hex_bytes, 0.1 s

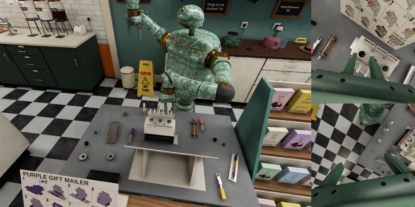R -135 307 1028, 0 100 0, 61 0 -79, 110. L 90 622 642, 7 95 -30, -98 0 -21, 34. Base. Camera 858, 0 66 76, 100 -1 0

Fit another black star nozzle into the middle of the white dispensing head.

800800800800800800000800800800800800800B1A800800800
